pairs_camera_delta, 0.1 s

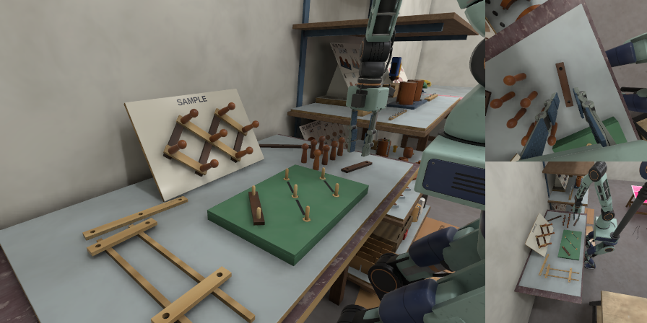R 360 -44 868, 0 93 36, 59 29 -76, 36. Base. Camera 1073, 0 -93 -36

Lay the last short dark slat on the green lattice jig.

position x=+14 y=+11 z=+18 rotation rx=+0.4 ry=+2.4 rz=+0.6 | base forward=+0 left=+0 turn_left=+0.0
